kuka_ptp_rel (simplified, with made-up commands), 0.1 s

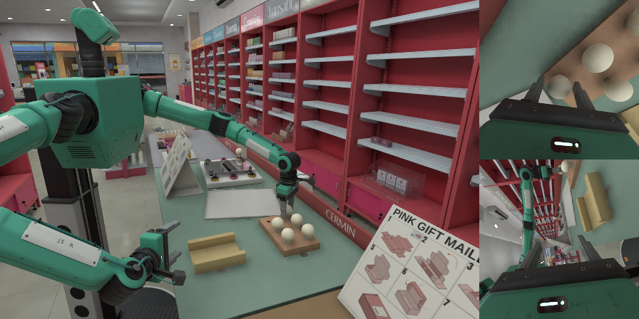R joints 54 86 -98 105 3 56 -46, 412 -351 182, 22 96 -16, 0 -16 -99, 74. L joints 73 6 -93 44 81 -74 11, 741 58 59, 0 0 -100, -48 -88 0, 60. Torso joints 754. Base. Camera 646 -1005 618, -8 95 -30, 100 8 -2

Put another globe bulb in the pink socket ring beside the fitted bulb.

L: PTP_REL {A1 0.02, A2 -0.18, A3 0.01, A4 -0.34, A5 0.06, A6 -0.14, A7 -0.16}
L: GRIP(54.6)
